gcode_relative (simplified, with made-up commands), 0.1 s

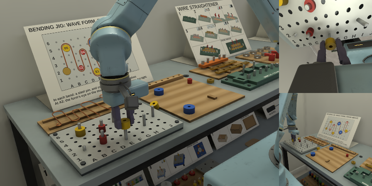R 350 314 70, -1 0 -100, 2 -100 0, 24. Camera -156 589 368, 78 -51 -37, -57 -82 -6

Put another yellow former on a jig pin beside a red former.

G91 G1 X-0.1 Y0.0 Z-6.4 A0.0 B0.0 C0.0 S0.0
